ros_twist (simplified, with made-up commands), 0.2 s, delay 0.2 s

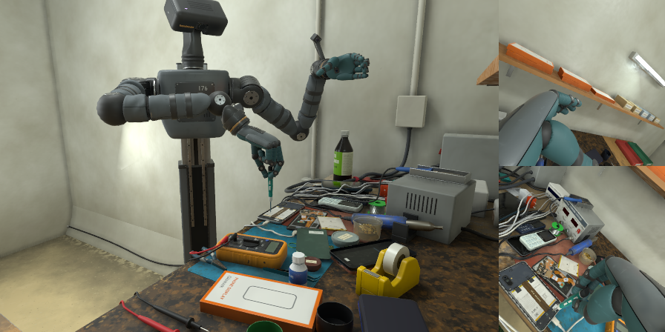R 375 173 138, 1 12 -99, 45 88 11, 2, tips 15 38 124, 24 56 126, 6 53 125, -10 42 59, -22 41 53. L 322 388 411, 79 -56 -24, -61 -76 -23, 96, tips 15 12 123, 21 -106 124, 4 -106 125, -13 -107 122, -28 -104 102. Camera 1174 -46 342, -96 20 -22, 20 98 -1

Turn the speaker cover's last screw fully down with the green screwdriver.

right_twist: {linear: {x: -0.013, y: -0.013, z: -0.004}, angular: {x: 0.00, y: -0.01, z: 0.67}}
right_gripper: {position: 0.000}
right_thumb: {thumb_x: 0.000, thumb_y: 0.000, thumb_z: 0.000}
right_index: {index_x: 0.000, index_y: 0.000, index_z: 0.000}
right_middle: {middle_x: 0.000, middle_y: 0.000, middle_z: 0.000}
right_ring: {ring_x: 0.000, ring_y: 0.000, ring_z: 0.000}
right_little: {little_x: 0.000, little_y: 0.000, little_z: 0.000}
left_twist: {linear: {x: 0.000, y: 0.000, z: 0.000}, angular: {x: 0.00, y: 0.00, z: 0.00}}
left_gripper: {position: 0.096}
left_thumb: {thumb_x: 0.000, thumb_y: 0.000, thumb_z: 0.000}
left_index: {index_x: 0.000, index_y: 0.000, index_z: 0.000}
left_middle: {middle_x: 0.000, middle_y: 0.000, middle_z: 0.000}
left_ring: {ring_x: 0.000, ring_y: 0.000, ring_z: 0.000}
left_little: {little_x: 0.000, little_y: 0.000, little_z: 0.000}
